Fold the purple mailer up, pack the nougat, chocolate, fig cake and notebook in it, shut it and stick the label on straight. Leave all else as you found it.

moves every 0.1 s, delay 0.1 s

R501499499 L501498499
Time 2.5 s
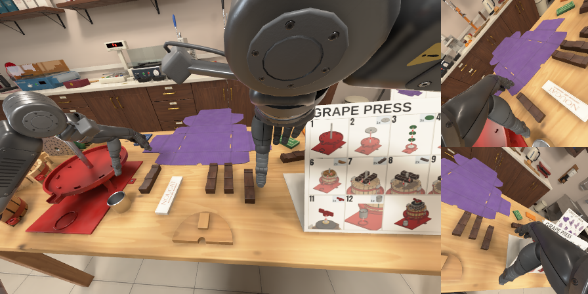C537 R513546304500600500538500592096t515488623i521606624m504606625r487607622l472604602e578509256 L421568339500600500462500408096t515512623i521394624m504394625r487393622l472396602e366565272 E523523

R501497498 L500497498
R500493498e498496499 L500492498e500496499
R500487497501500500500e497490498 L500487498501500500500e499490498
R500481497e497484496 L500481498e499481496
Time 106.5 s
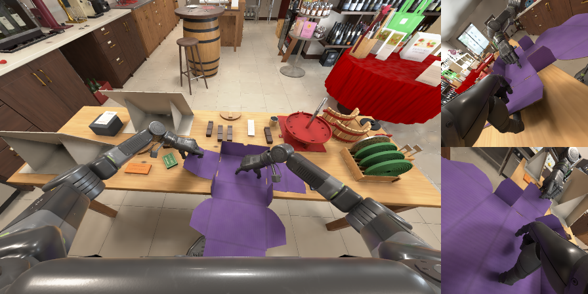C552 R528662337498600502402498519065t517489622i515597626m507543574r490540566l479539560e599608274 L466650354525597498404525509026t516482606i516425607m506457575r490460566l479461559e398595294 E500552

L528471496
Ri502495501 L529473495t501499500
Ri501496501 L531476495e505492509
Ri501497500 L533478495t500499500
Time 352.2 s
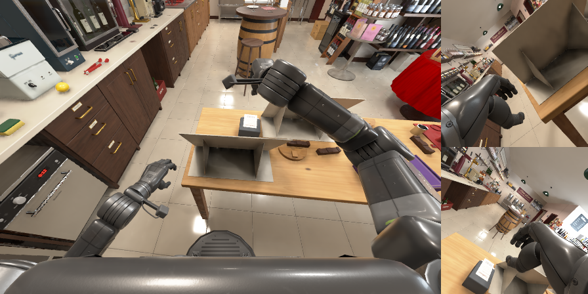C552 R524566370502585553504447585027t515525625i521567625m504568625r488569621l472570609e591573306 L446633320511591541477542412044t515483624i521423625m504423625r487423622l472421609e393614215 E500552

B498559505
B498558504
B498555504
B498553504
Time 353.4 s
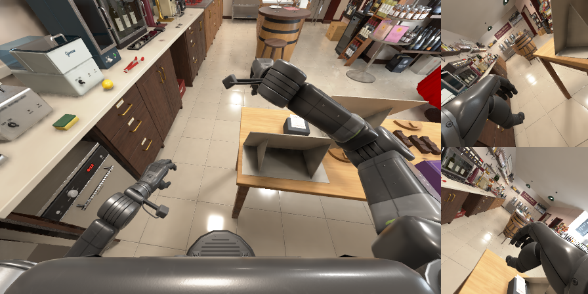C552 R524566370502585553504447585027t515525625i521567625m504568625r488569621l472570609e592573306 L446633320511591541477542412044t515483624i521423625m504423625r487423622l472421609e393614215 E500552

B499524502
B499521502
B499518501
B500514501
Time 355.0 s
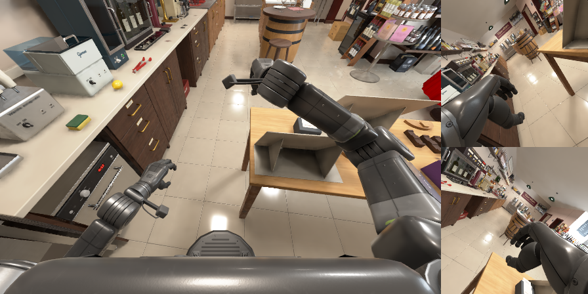C552 R524566370502585553504447585027t515525625i521567625m504568625r488569621l472570609e590573307 L446633321511591541476542412044t515483624i521423625m504423625r487423622l472421609e392614216 E500552

B514516481
B517520477
B520524473
B523527470
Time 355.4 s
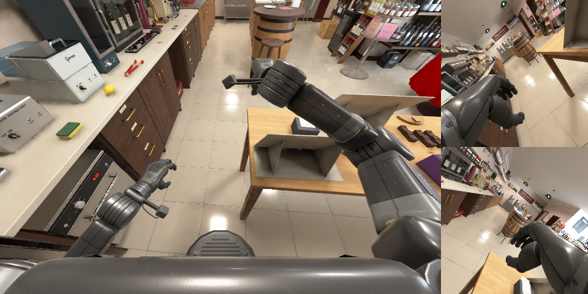C552 R524566370502585553504447585027t515525625i521567625m504568625r488569621l472570609e591573307 L446633320511591541477542412044t515483624i521423625m504423625r487423622l472421609e392614215 E500552

B526530466
B529533462
B532536458
B535539455
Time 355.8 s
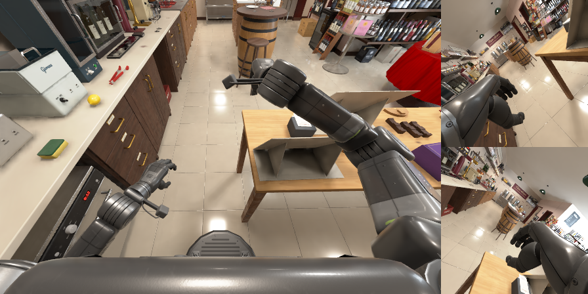C552 R524566370502585553504447585027t515525625i521567625m504568625r488569621l472570609e591573307 L446633321511591541477542412044t515483624i521423625m504423625r487423622l472421609e393614215 E500552

B537542452
B539544449
B541546447
B544548444
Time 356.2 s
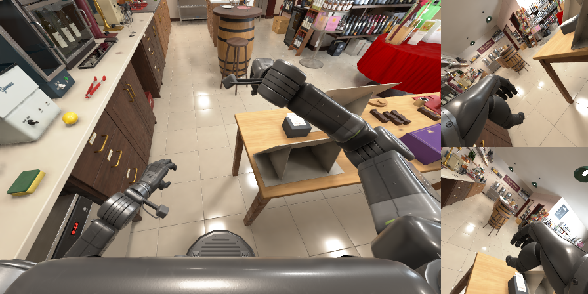C552 R524566370502585553504447585027t515525625i521567625m504568625r488569621l472570609e592573307 L446633320511591541477542412044t515483624i521423625m504423625r487423622l472421609e396614211 E500552

B545549442
B547551440
B548553438
B550554436
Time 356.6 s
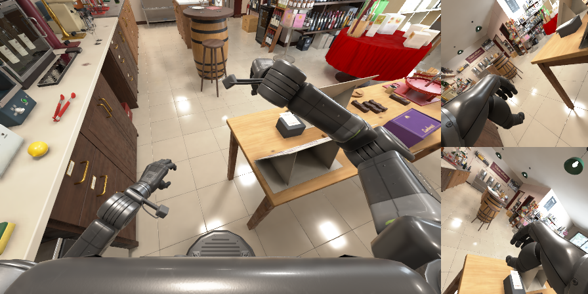C552 R524566370502585553504447585027t515525625i521567625m504568625r488569621l472570609e591573307 L446633321511591541477542412044t515483624i521423625m504423625r487423622l472421609e393614215 E500552

B551555435
B552556435
B551556434
B552556433
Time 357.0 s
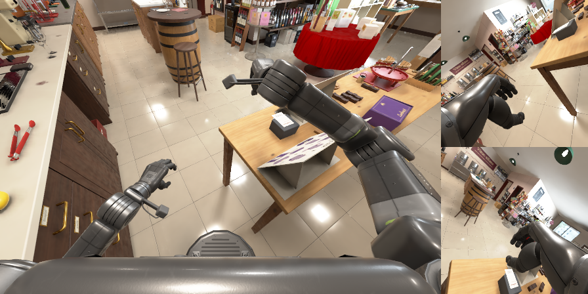C552 R524566370502585553504447585027t515525625i521567625m504568625r488569621l472570609e592573307 L446633320511591541477542412044t515483624i521423625m504423625r487423622l472421609e393614215 E500552

B552556433
B552556434
B551556435
B551555435
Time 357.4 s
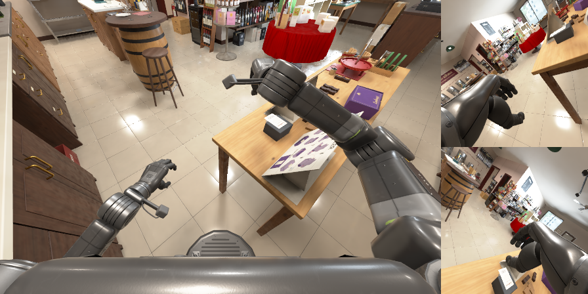C552 R524566370502585553504447585027t515525625i521567625m504568625r488569621l472570609e593573306 L446633320511591541477542412044t515483624i521423625m504423625r487423622l472421609e397614210 E500552

B550554436
B548552438
B547551440
B546550442
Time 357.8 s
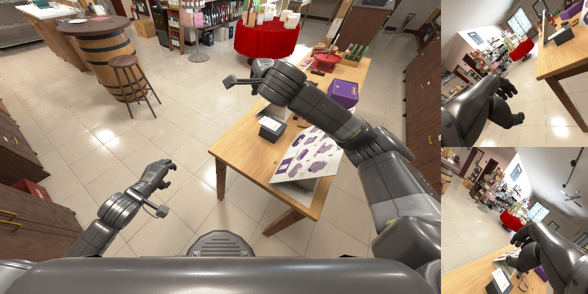C552 R524566370502585553504447585027t515525625i521567625m504568625r488569621l472570609e593573306 L446633320511591541477542412044t515483624i521423625m504423625r487423622l472421609e397614210 E500552

B544549443
B542547446
B539544449
B537541452
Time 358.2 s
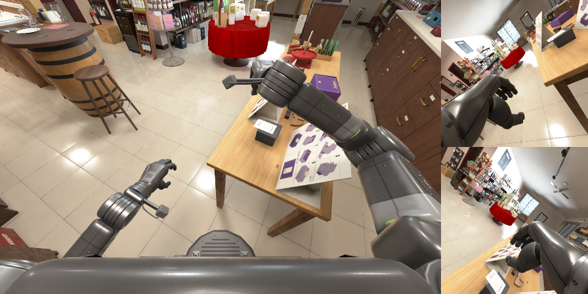C552 R524566370502585553504447585027t515525625i521567625m504568625r488569621l472570609e593573306 L446633320511591541477542412044t515483624i521423625m504423625r487423622l472421609e396614211 E500552

B535539454
B532537458
B529533462
B526530466
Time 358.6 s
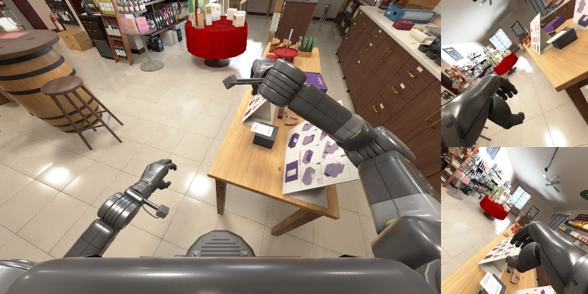C552 R524566370502585553504447585027t515525625i521567625m504568625r488569621l472570609e593573306 L446633320511591541477542412044t515483624i521423625m504423625r487423622l472421609e395614212 E500552

B524527469
B520524473
B517520477
B514516481
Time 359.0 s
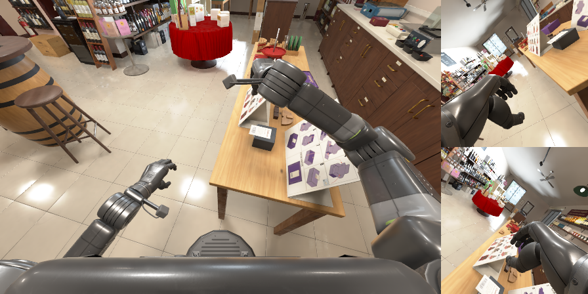C552 R524566370502585553504447585027t515525625i521567625m504568625r488569621l472570609e592573306 L446633320511591540477542412044t515483624i521423625m504423625r487423622l472421609e393614214 E500552

B511513485
B508510489
B505506494
hold
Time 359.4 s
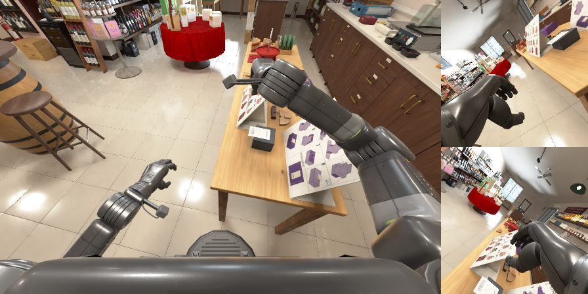C552 R524566370502585553504447585027t515525625i521567625m504568625r488569621l472570609e592573306 L446633320511591541477542412044t515483624i521423625m504423625r487423622l472421609e393614215 E500552

hold
hold
hold
hold
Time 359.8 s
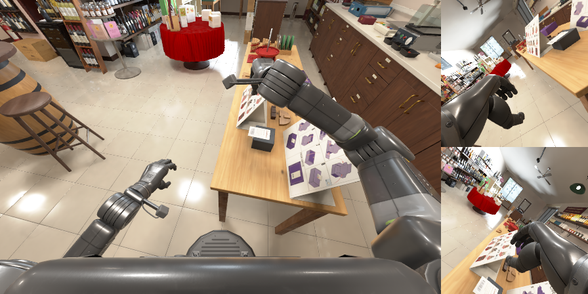C552 R524566370502585553504447585027t515525625i521567625m504568625r488569621l472570609e591573307 L446633320511591541477542412044t515483624i521423625m504423625r487423622l472421609e393614215 E500552

hold
R501509502501502500500
R502520504502505499500
R503537506504508499500
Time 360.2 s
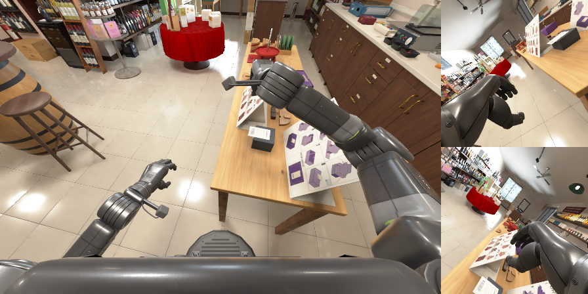C552 R524570371504584554506446584027t515525625i521567625m504568625r488569621l472570609e591575306 L446633320511591541477542412044t515483624i521423625m504423625r487423622l472421609e393614215 E500552

R504549509505511498500
R505557510505513498500e492528492
R505559511506514498500e489527493
R505558511506514498500e486527493
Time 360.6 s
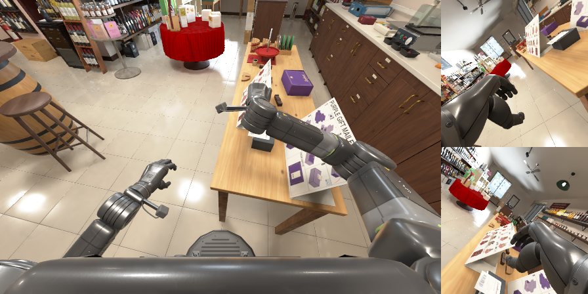C552 R526588374514581558517441579027t515525625i521567625m504568625r488569621l472570609e589584304 L446633320511591541477542412044t515483624i521423625m504423625r487423622l472421609e393614215 E500552

R505559510506513498500e482528493
R505558510506513498500e479527493
R505557510506513498500e476525494
R504552510506513498500e474522495
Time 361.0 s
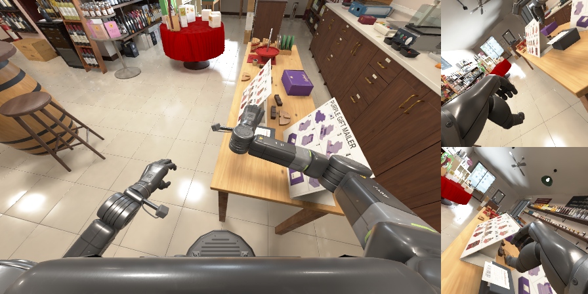C552 R529614379529574561530433568027t515525625i521567625m504568625r488569621l472570609e580597300 L446633320511591541477542412044t515483624i521423625m504423625r487423622l472421609e393614215 E500552

R504546509505511498500e475518496
R503531506503507499500
R502515503501503500500
hold
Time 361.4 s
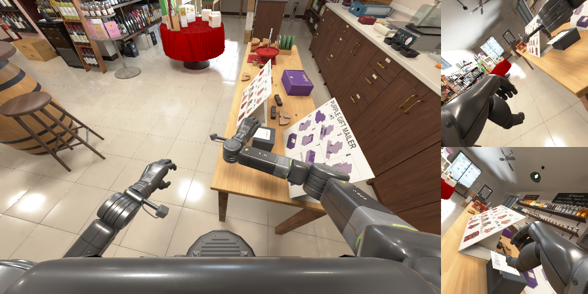C552 R530627382537571561536429561027t515525625i521567625m504568625r488569621l472570609e573602299 L446633320511591541477542412044t515483624i521423625m504423625r487423622l472421609e393614215 E500552

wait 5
R501499500
hold
hold
R500506500503501499500
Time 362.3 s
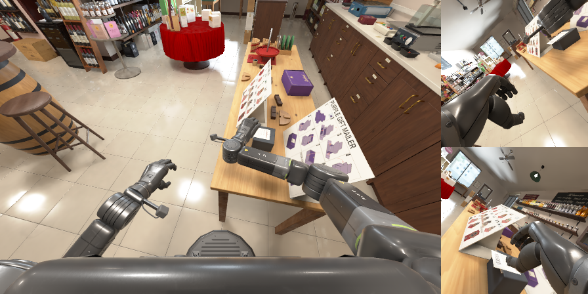C552 R530627382536571560536429561027t515525625i521567625m504568625r488569621l472570609e573602299 L446633320511591541477542412044t515483624i521423625m504423625r487423622l472421609e393614215 E500552

R500513499506500497500
R499525497509500494500
R499532496512500492500
R499535498512500492500
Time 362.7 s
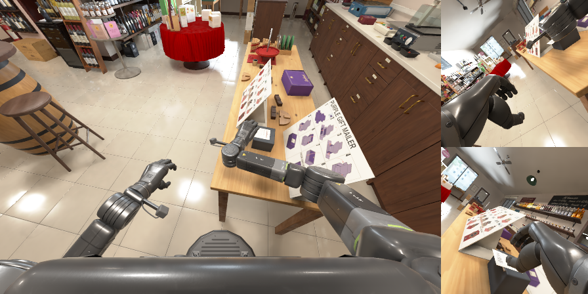C552 R530634382541563566532422554027t515525625i521567625m504568625r488569621l472570609e568606296 L446633320511591541477542412044t515483624i521423625m504423625r487423622l472421609e393614215 E500552

R501531502511500494500
R505523508507500496500
R509515512
R510507514501499500500
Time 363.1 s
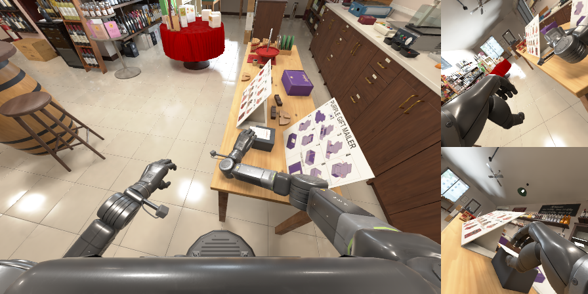C552 R531645383545550574526414543027t515525625i521567625m504568625r488569621l472570609e561610295 L446633320511591541477542412044t515483624i521423625m504423625r487423622l472421609e393614215 E500552

R510503514e497495506
R508501513500500500500
R507500511
R505500507
